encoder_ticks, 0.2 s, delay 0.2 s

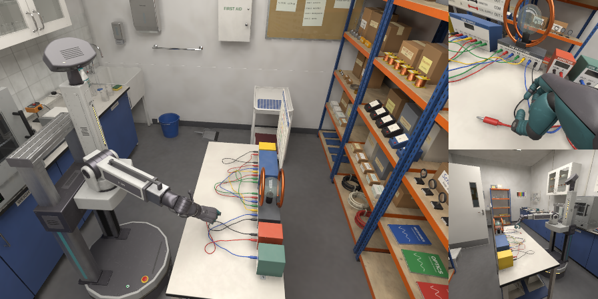R joints 26 87 63 38 -63 -27, 651 -142 58, 1 40 -91, 100 -1 1, 9, tips 18 28 104, 18 68 106, 7 36 87, -9 32 78, -19 32 70. Torso joints 611. Base. Camera 772 -1040 1152, -5 81 -59, 100 6 1
2341,3040,63,2481,1327,1735,9,18,28,104,18,68,106,7,36,87,-9,32,78,-19,32,70,611,0,0,2048

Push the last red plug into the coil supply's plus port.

2343,3017,42,2505,1303,1673,9,17,27,104,18,68,105,7,35,86,-9,32,77,-17,32,70,611,0,0,2048
